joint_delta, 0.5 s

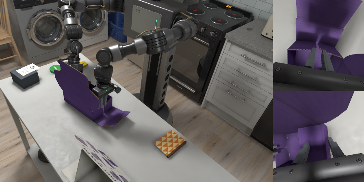R joints 98 22 -110 90 -50 -9 -24, 649 -107 98, 39 25 -89, 8 -97 -23, 55. L joints 100 5 -120 67 -64 16 62, 637 115 75, 8 0 -100, 100 -2 8, 18. Torso joints 675. Camera 1252 735 918, -63 -42 -65, -61 79 8

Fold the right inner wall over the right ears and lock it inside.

R474448478453478469515501 L491497496488506503493501
